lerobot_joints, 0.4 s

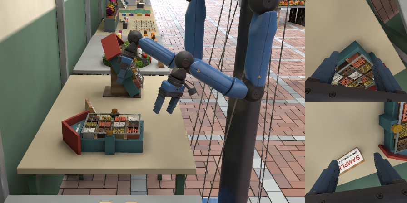R joints 36 -9 129 10 -102 3, 374 -384 209, 34 -4 -94, 56 82 16, 70. L joints -26 -6 127 1 -101 -55, 404 53 208, 29 -16 -94, 95 17 26, 70. Torso joints 831. Base. Camera 1204 1223 797, -50 -79 -36, -85 53 2
{"right_j1.pos": 35.9, "right_j2.pos": -9.4, "right_j3.pos": 129.5, "right_j4.pos": 9.7, "right_j5.pos": -102.2, "right_j6.pos": 3.3, "right_grip.pos": 75, "left_j1.pos": -25.9, "left_j2.pos": -6.3, "left_j3.pos": 126.6, "left_j4.pos": 1.2, "left_j5.pos": -101.1, "left_j6.pos": -54.9, "left_grip.pos": 74, "t1.pos": 830.9, "forward.pos": 0.0, "left.pos": 0.0, "turn_left.pos": 0.0}

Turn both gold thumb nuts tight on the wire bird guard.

{"right_j1.pos": 35.8, "right_j2.pos": -9.4, "right_j3.pos": 129.5, "right_j4.pos": 9.5, "right_j5.pos": -102.2, "right_j6.pos": 3.5, "right_grip.pos": 75, "left_j1.pos": -25.7, "left_j2.pos": -7.6, "left_j3.pos": 128.1, "left_j4.pos": 1.2, "left_j5.pos": -100.6, "left_j6.pos": -53.2, "left_grip.pos": 74, "t1.pos": 830.9, "forward.pos": 0.0, "left.pos": 0.0, "turn_left.pos": 0.0}
